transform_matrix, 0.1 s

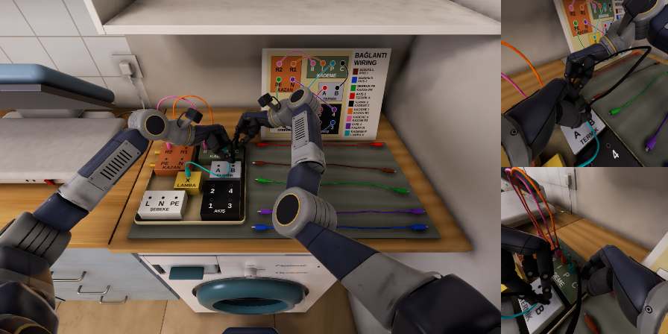R 652 38 972, -29 52 -80, 87 50 1, 0, tips 16 36 124, 17 57 125, 6 46 63, -10 43 56, -22 42 51. L 571 57 991, -21 -57 -80, -94 34 1, 1, tips 13 -35 125, 16 -56 127, 7 -45 62, -10 -43 56, -22 -42 51. Base. Head 0 48. Camera 113 1 1454, 67 0 -75, 0 -100 0
right matrix: -0.403 0.867 -0.292 0.652 0.691 0.498 0.524 0.038 0.600 0.010 -0.800 0.972; gripper: 0.000; thumb: 0.016 0.036 0.124; index: 0.017 0.057 0.125; middle: 0.006 0.046 0.063; ring: -0.010 0.043 0.056; little: -0.022 0.042 0.051
left matrix: -0.265 -0.942 -0.206 0.571 -0.753 0.336 -0.566 0.057 0.602 0.005 -0.798 0.991; gripper: 0.001; thumb: 0.013 -0.035 0.125; index: 0.016 -0.056 0.127; middle: 0.007 -0.045 0.062; ring: -0.010 -0.043 0.056; little: -0.022 -0.042 0.051
base: 0.000 0.000 0.000
head: 0.000 0.839

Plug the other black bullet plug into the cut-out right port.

right matrix: -0.404 0.866 -0.295 0.651 0.691 0.500 0.522 0.037 0.600 0.007 -0.800 0.972; thumb: 0.019 0.059 0.114; index: 0.020 0.035 0.115; little: -0.021 0.042 0.051
left matrix: -0.241 -0.941 -0.238 0.572 -0.758 0.336 -0.559 0.058 0.605 0.046 -0.795 0.987; gripper: 0.000; thumb: 0.016 -0.051 0.120; index: 0.019 -0.040 0.121; middle: 0.007 -0.045 0.063; little: -0.021 -0.042 0.051
